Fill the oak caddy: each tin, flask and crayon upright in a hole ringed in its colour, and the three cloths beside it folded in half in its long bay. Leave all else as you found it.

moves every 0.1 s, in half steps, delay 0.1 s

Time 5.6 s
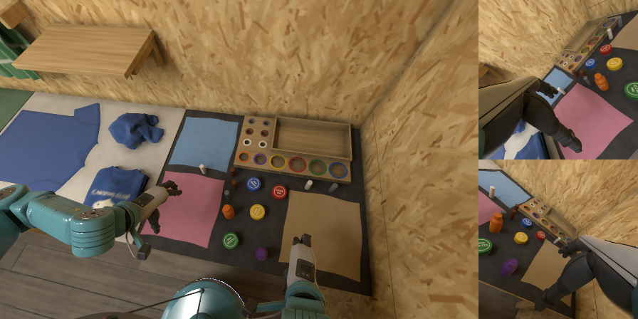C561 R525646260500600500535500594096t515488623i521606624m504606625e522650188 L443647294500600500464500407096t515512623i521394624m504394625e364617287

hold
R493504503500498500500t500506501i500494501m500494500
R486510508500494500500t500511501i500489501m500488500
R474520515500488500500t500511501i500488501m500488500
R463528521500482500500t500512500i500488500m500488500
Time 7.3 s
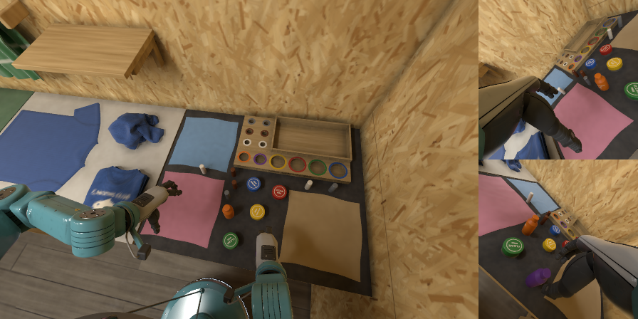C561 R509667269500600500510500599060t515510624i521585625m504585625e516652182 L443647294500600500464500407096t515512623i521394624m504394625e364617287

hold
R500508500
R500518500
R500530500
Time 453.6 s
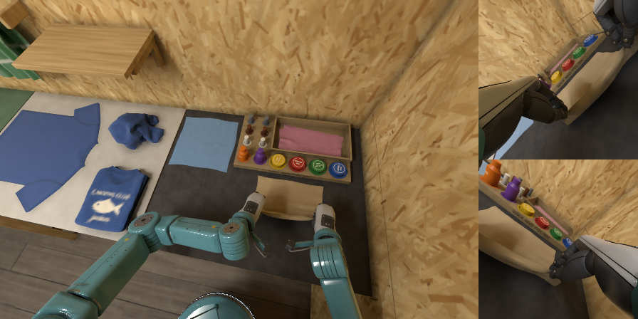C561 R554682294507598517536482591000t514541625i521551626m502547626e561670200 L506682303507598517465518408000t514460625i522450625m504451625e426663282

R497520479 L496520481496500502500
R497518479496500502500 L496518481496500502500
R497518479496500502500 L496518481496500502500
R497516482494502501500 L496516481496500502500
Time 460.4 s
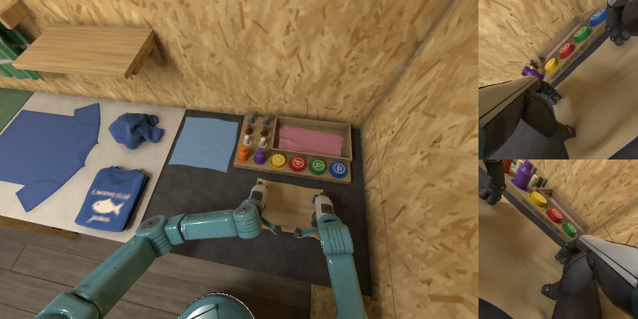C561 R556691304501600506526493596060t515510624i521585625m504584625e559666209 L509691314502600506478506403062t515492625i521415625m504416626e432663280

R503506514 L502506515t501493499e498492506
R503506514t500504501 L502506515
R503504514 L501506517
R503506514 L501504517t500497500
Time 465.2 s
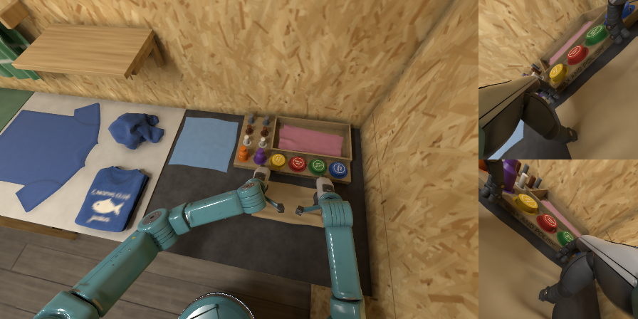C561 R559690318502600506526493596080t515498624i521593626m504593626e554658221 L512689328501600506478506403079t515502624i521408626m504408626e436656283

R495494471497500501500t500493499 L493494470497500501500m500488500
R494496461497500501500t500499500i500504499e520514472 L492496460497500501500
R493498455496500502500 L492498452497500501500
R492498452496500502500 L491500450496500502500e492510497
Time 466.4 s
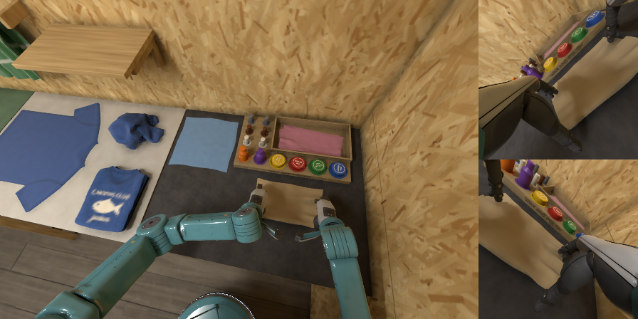C561 R556689297500600500526500597096t515487623i522606624m504606626e561666207 L508689307501600501478501403096t515513623i521394624m504394626e432662280

R500510493499500502500 L499510490
R499512497 L500510496
R499510497497500501500 L501510498
L500506500
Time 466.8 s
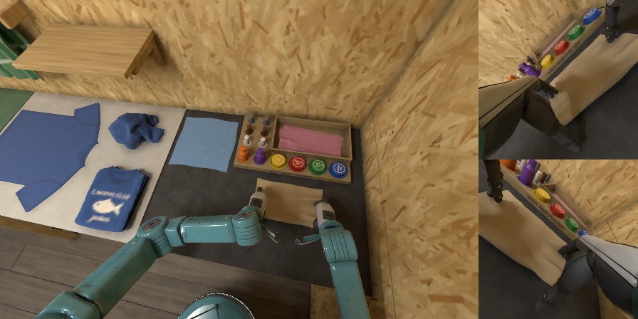C561 R556691296500600499526501597096t515487623i522606624m504606626e561667205 L508691305500600499478499403096t515513623i521394624m504394626e432664279

hold
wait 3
R499498502
hold
hold
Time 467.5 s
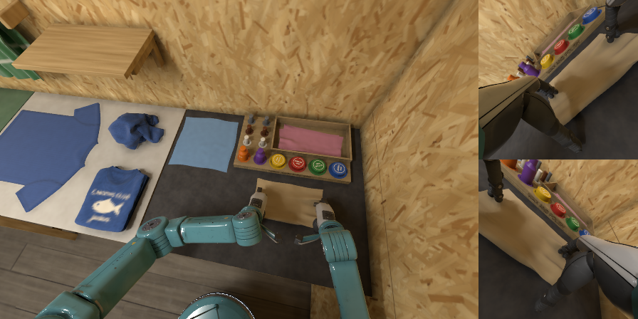C561 R556691296500600499526501597096t515487623i522606624m504606626e561667205 L508691305500600499478499403096t515513623i521394624m504394626e432664279

hold
R500500493
R499500487
R499504490503500499500 L500504500
R499508497 L500506500
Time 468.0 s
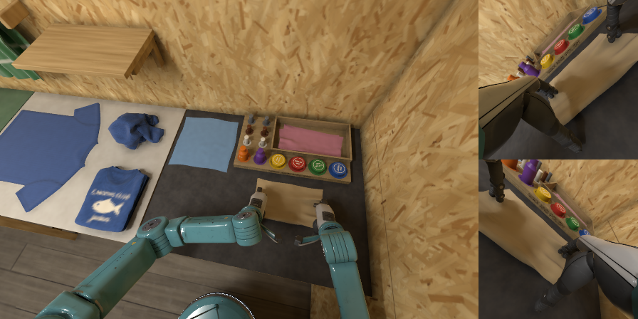C561 R555691295500600499526501597096t515487623i522606624m504606626e562667204 L508691305500600499478499403096t515513623i521394624m504394626e432664279

L499506502
R500504504 L500504504
R502504508m500501500 L502504508
R502502508 L501502510
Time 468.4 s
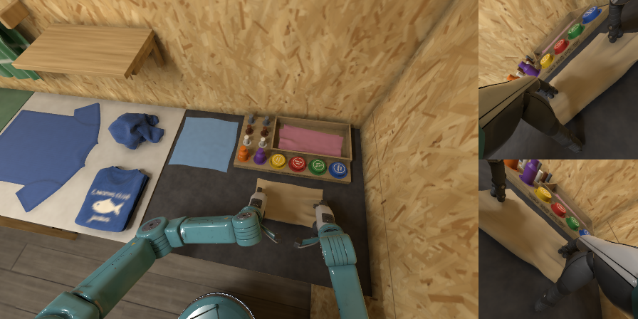C561 R555692295500600500526500597096t515487623i522606624m504605625e561668203 L508692305500600500478500403096t515513623i521394624m504394626e432664279

R503502511 L501502510
R503502511 L503504511m500498499
R501502513 L503504511
R501502513 L501502513
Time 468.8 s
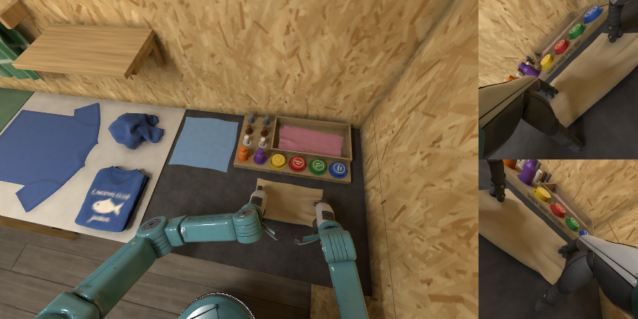C561 R556692297500600500526500597096t515487623i522606624m504606626e561667206 L509692308500600500478500403096t515513623i521394624m504395625e432664279

R501502513m500502499 L501502513
R503502514 L503502514m500498500
R502502515 L503502514
R504502517 L502502515
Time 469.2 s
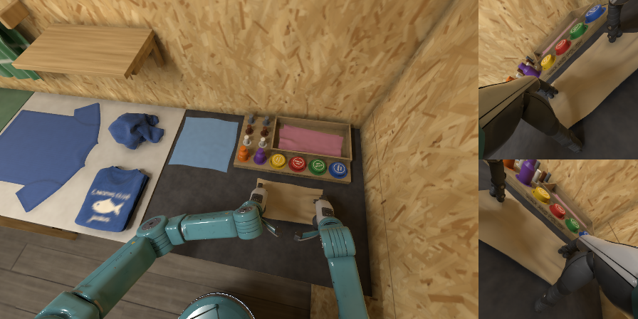C561 R556692299500600500526500597096t515487623i522606624m504607625e560666207 L509692310500600500478500403096t515513623i521394624m504395625e432663280

R503500518 L502502515
R503500518 L503502518
R503500518m500501501 L503502518m500498501
R504500519m500499501 L503502518
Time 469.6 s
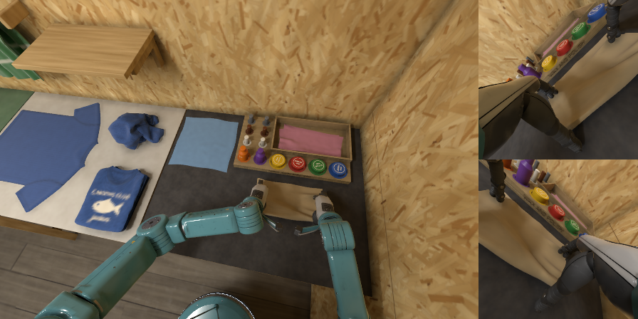C561 R557692303500600500526500597096t515487623i522606624m504607625e559665210 L509692313500600500478500403096t515513623i521394624m504394625e433662280

R503500521 L503502518
R504502524 L504502519
R504502524 L503504521
R504502524 L503504521
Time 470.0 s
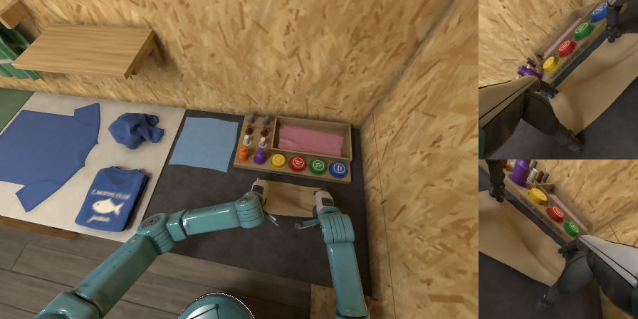C561 R557692307500600500526500597096t515488623i522606624m504605626e558663214 L510692317500600500478500403096t515513623i521394624m504394626e434661281

hold
R501502506m500503499 Lm499498499
hold
hold
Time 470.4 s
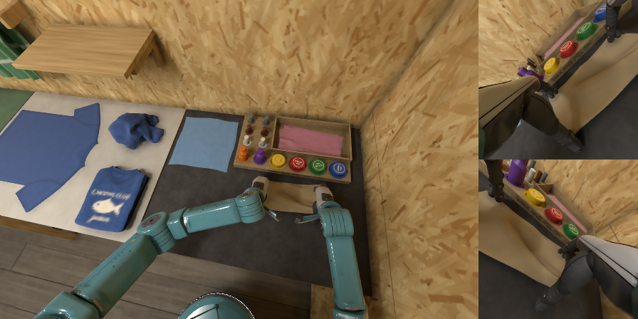C561 R558692310500600500526500597096t515488623i522606624m504605626e556661216 L510692319500600500478500403096t515513623i521394624m504394626e434660281

hold
Rm500502500
R500496500
R500490500
R499488497
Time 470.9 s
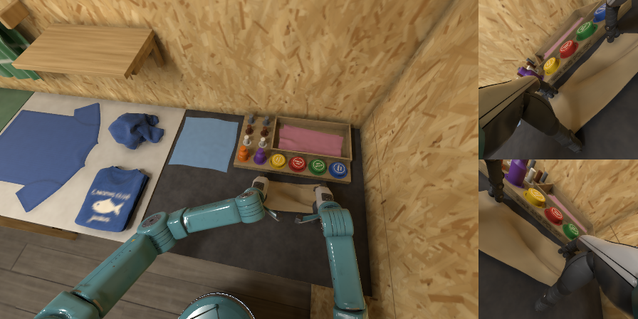C561 R558692310500600500526500597096t515488623i522606624m504607625e556661216 L510692319500600500478500403096t515513623i521394624m504393625e434660281

R499492490m500499500
R498496485
R497500482
R496504483
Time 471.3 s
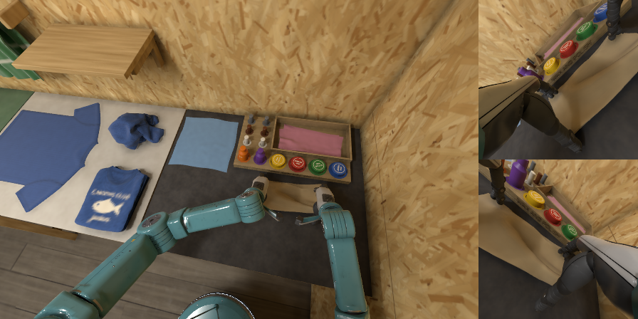C561 R557690308500600500526500597096t515488623i522606624m504607625e558662214 L510692319500600500478500403096t515513623i521394624m504393625e434660281

R497508489
R499510494
R499510497 Lm500499500
R499508502
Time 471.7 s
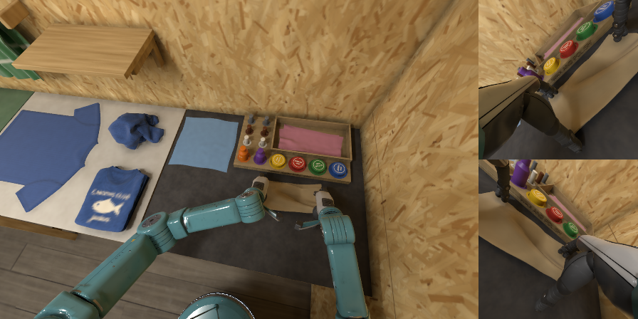C561 R557691306500600500526500597096t515488623i522606624m504607625e558663213 L510692319500600500478500403096t515513623i521394624m504393625e434660281

R501504506
R502502508m500499500
R502502508 Lm500500501
R501502510 L501502503
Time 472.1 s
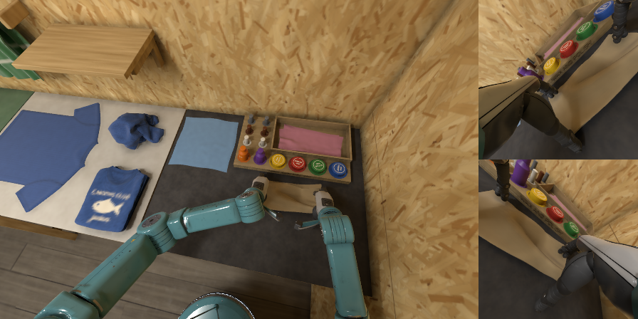C561 R557692306500600500526500597096t515488623i522606624m504606625e558663213 L510692319500600500478500403096t515513623i521394624m504393625e434660281

R503502511
R503502514m500501501
R503502514m500502501 L501504503
R503504514 Lm499499500
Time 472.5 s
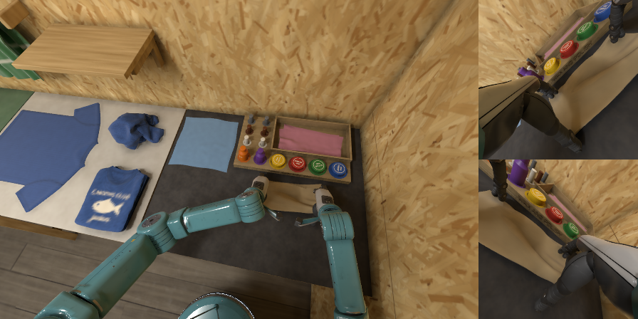C561 R557692308500600500526500597096t515488623i522606624m504605625e557662215 L510692320500600500478500403096t515513623i521394624m504394626e434660281

R504504517 L501504503
R503504518 L501504506m499498499
R503504518m501504499
R504504519m501505499 L501504506
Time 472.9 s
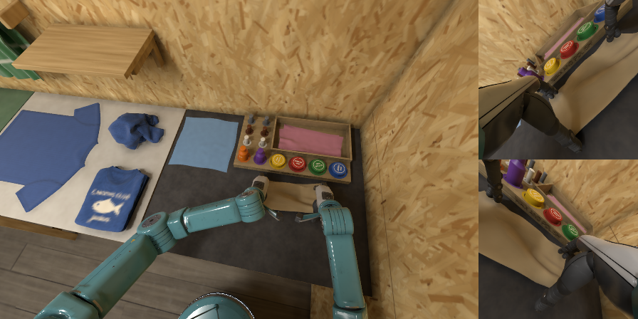C561 R558692312500600500526499597096t515488623i522606624m504604626e556661217 L510692320500600500478500403096t515513623i521394624m504395626e434660281

R504504519 L501502506
R504502517m500505499 L501502506m500498500
R501502510
R501502503 Lm500497500
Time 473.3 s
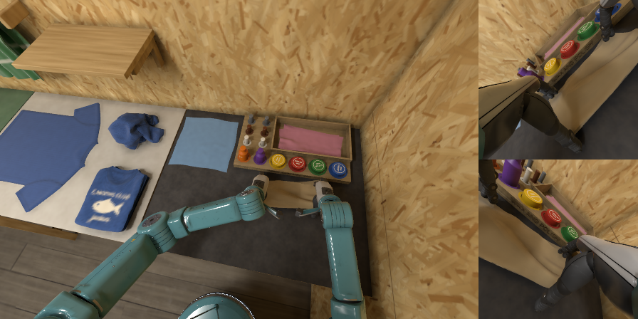C561 R559692315500600500526500597096t515488623i522605624m504607625e554658221 L511692321500600500478500403096t515513623i521394624m504394625e435659282

Ri499501500
Lm500498500
Rm500501500
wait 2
R500488500
R501478498m500501500
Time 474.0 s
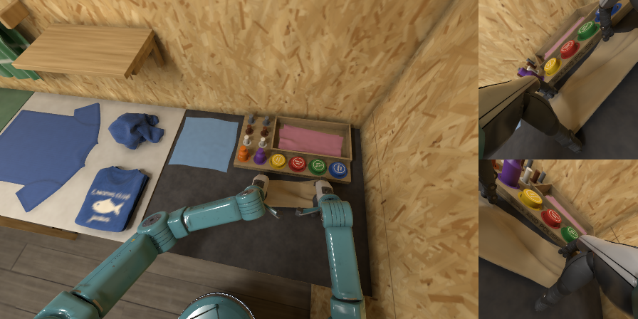C561 R559692315500600500526500597096t515488623i521605624m504608625e554658221 L511692321500600500478500403096t515513623i521394624m504393625e435659282

R498478492m500499500
R497488482m500498500
R495496471 Lm501499500
R493498462e518514471
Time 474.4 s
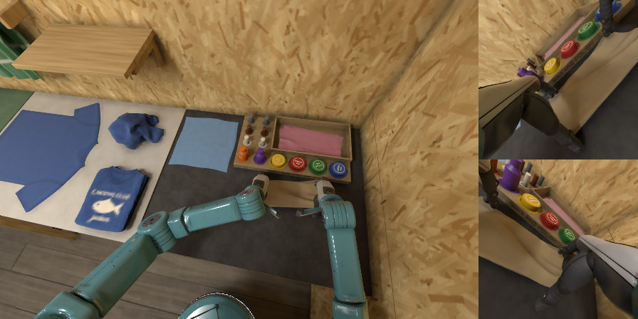C561 R558688313500600500526500597096t515488623i521605625m504607625e556659218 L511692321500600500478500403096t515513623i521394624m504393625e435659282

R492500460497500501500e519514470
R491500461
R492506467
R495510473 Lm500500501
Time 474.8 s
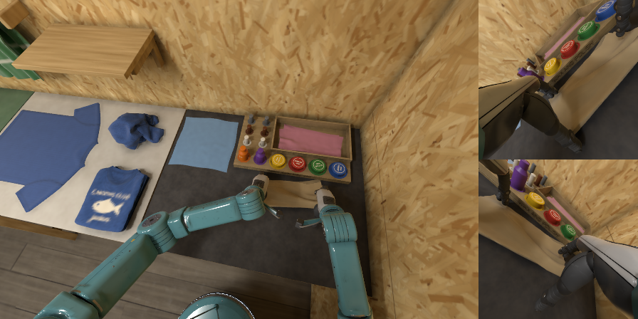C561 R557688305500600499526500597096t515488623i521605625m504607625e559662213 L511692321500600500478500402096t515513623i521394624m504393625e435659281

R496516483
R500520493 Lm500501500
hold
R500506500
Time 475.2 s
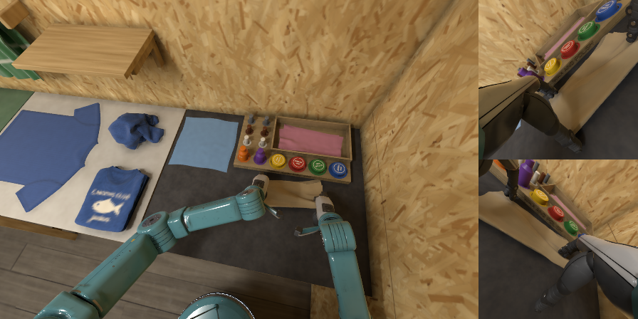C561 R556691301500600499526501597096t515488623i521605625m504607625e560665209 L511692321500600500478500402096t515513623i521394624m504393625e435659282

hold
hold
hold
R500504500
R499508502
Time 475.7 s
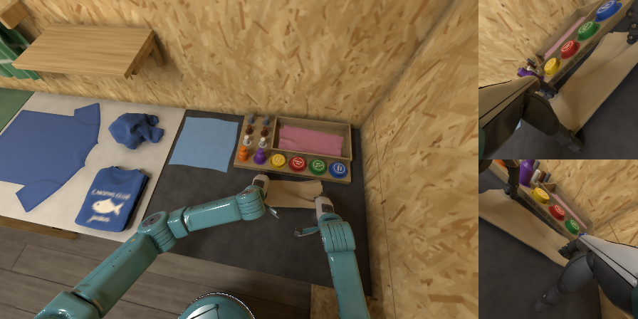C561 R556692301500600499526501597096t515488623i521605625m504607625e560665209 L511692321500600500478500403096t515513623i521394624m504393625e435659282

R501508503
R501506506
R502504508 Lm500501501
R504504509
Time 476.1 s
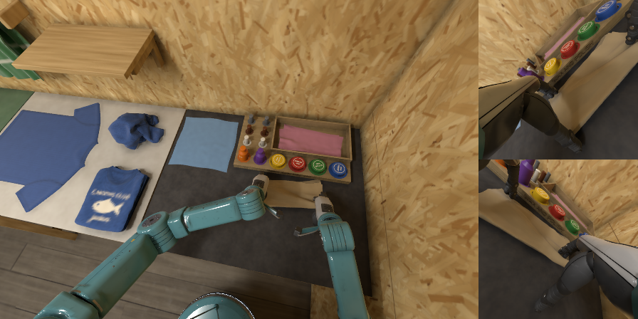C561 R556692302500600500526500597096t515488623i521605625m504605625e559665210 L511692321500600500478500403096t515513623i521394624m504393625e435659281

R504504509 Lm500502501
R503504511
R503504511m500502501
R503504511m500503501 Lm500502500
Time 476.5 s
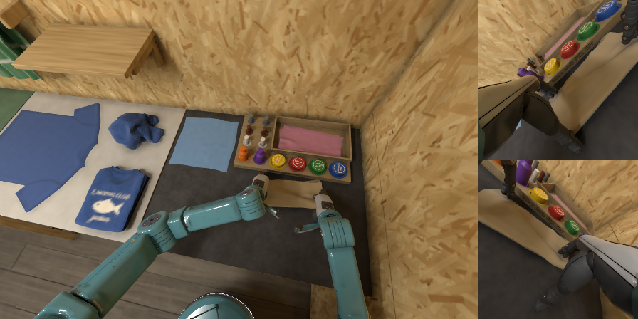C561 R557692304500600500526500597096t515488623i521605625m504604625e559664211 L511692321500600500478500403096t515513623i521394624m504393626e435659281

R501506513
R503506514m500504500
R503506514
R503506514m500504499
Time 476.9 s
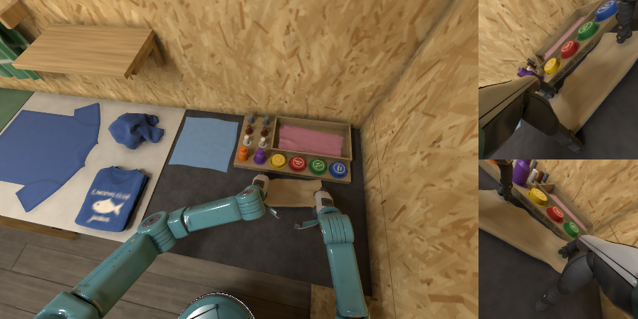C561 R557692306500600500526500597096t515488623i521605625m504605626e558663213 L511692321500600500478500403096t515513623i521394624m504393625e435659281

R503506514
R504506517 Lm500503500
R504506517
R505504515 Lm500503501
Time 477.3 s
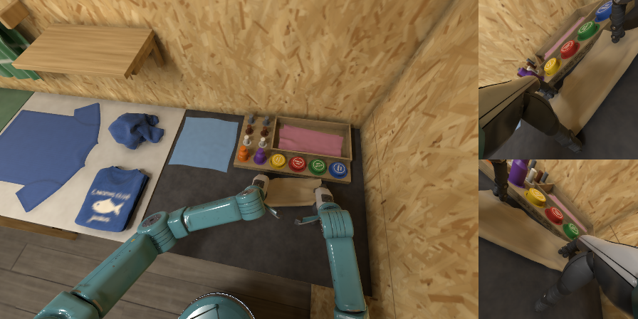C561 R558692310500600500526500597096t515488623i521605625m504607625e557661216 L511692321500600500478500403096t515513623i521394624m504394625e435659281

R504504509 Lm500502501
hold
hold
hold
R501504510m500501500
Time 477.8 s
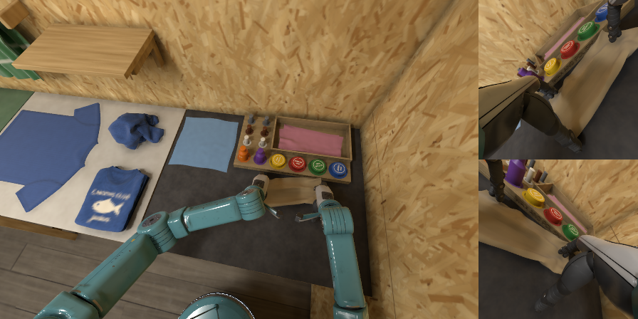C561 R558692311500600500526500597096t515488623i521605625m504607625e556660217 L511692321500600500478500403096t515513623i521394624m504394625e435659281

R504504517
R502504515
R503504511
R501502506 L500500500
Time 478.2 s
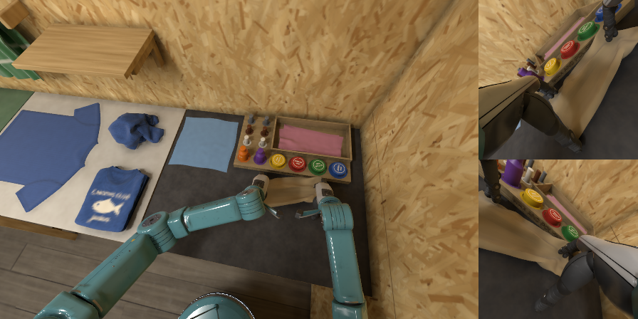C561 R559692314500600500526500597096t515488623i521605625m504606625e555658220 L511692321500600500478500403096t515513623i521394624m504394625e435659281

R500500500500500500500 L500498500
L500498500500500500500
R500500500
Lm501500500
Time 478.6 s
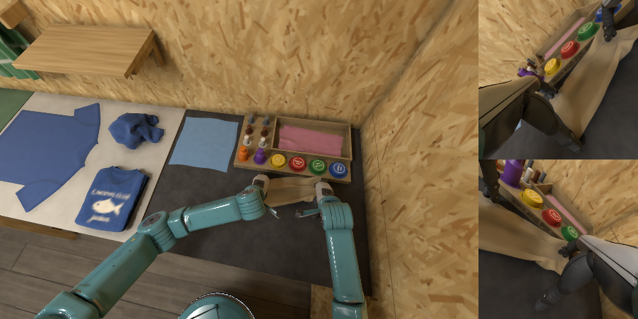C561 R559692314500600500526500597096t515488623i521605625m504607625e555659219 L511691321500600500478500403096t515513623i521394624m504395626e434659282

R500500500 Lm500499500
hold
R501494498500498500500t500505502i500494501m500494500 L501496498t500495501i500505501m500505499
R501486498502496501500t500511502i500488501m500487500 L500488496502498501500t500489501i500511501m500511499
R503480499503496499500t500511501m500488500 L502482494503498499500t500488501i500513501m500511500e501492506
R504482498503496499500t500512500i501494499m500488500 L501484491503498499500t500487500i500512500m500513500e500492504
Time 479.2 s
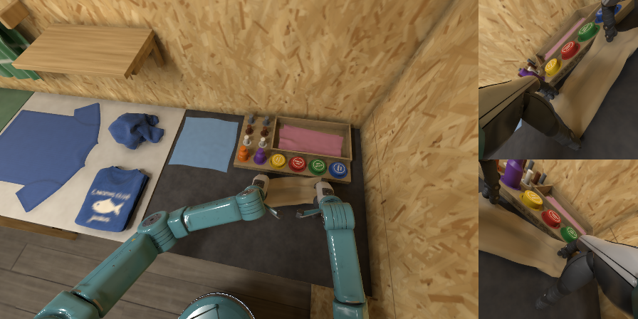C561 R559690314500600500525500597092t515492624i520598627m504602625e556658219 L511690321500600500478500402092t515507624i521400625m504400625e435659282

R504486498503496499500t500510500i501493499m500488500 L501488491t500487500i500511500m500512500
R504492498500496500500t500511500i500490500m500488500 L502494489500496500500t500487500i500511500m500512500
R504498500500496500500t500512500i500489500m500488500 L502498489500496500500t500487500i500511500m500512500
R504498500502496501500t500510500i500489500m500488500 L502500489503496499500t500488500i500511500m500512500
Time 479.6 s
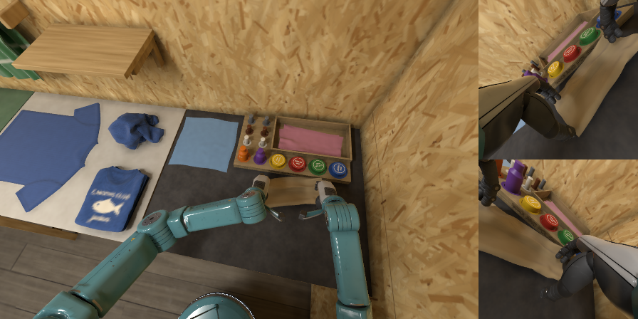C561 R559687313501600502522498598065t515506625i521586626m504586625e557658219 L511688319501600502480502402060t515491624i521416626m504416625e435658282

R504498500503496499500t500510500i500489500m500488500 L502498489503496499500t500490500i500512500m500512500
R503500499501496498500t500509500i500488500m500488500 L503498488500496500500t500491500i500511500m500511500
R503500499500496500500t500510500i500494500m500495500 L503500488500496500500t500492500i500506500m500505500
R504500500500496500500t500508500i500494500m500495500 L502500489500496500500t500497500i500504500m500503500
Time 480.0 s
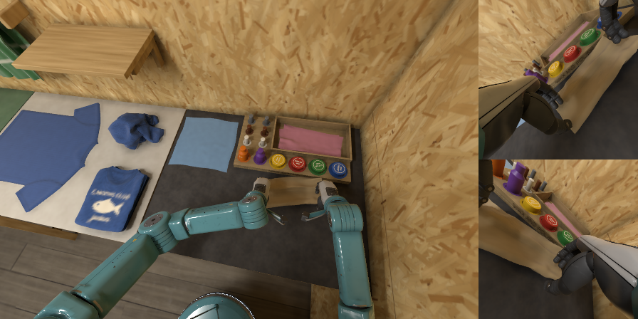C561 R560687313501600503518497598035t515520625i521571626m504569625e558657218 L512687316501600503483503401030t515477624i521431626m504432625e436659281

R503500502502496501500t500505499i500494499m500497500 L502500489502496501500i500501500m499500500
R502500501500496500500t500501500i500497500m500498500 L502500489t500497499i500504499m500503499
R503500499500496500500t500505499i500496499m500498499 L503500492500496500500t500498500i500501500m500501500
Rt500501500i500501500m500501500 L502500494t500497500i500502500
